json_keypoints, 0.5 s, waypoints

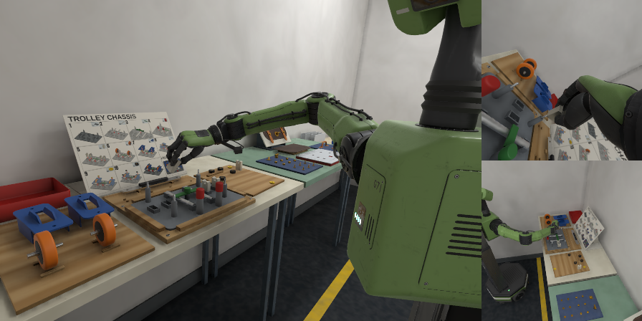R 563 -389 154, 64 4 -77, 52 72 47, 9, tips 15 34 124, 24 57 125, 6 58 125, -10 42 56. Base. Camera 294 382 383, 8 -96 -26, -99 -10 6
{"arm": {"points": [485.7, -393.1, 246.2, 555.3, -399.0, 147.5, 570.2, -378.2, 161.0], "thumb": [14.6, 34.0, 124.2], "index": [23.9, 57.3, 125.5], "middle": [5.9, 58.5, 125.3], "ring": [-9.8, 42.2, 55.7]}, "base": [0.0, 0.0, 0.000]}

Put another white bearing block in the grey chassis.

{"arm": {"points": [485.9, -395.2, 246.1, 557.8, -397.8, 149.6, 568.1, -383.4, 158.9], "thumb": [16.6, 51.4, 117.6], "index": [21.9, 47.3, 121.8], "middle": [6.0, 51.0, 121.3], "ring": [-9.8, 42.2, 55.6]}, "base": [-0.1, 0.0, 0.105]}
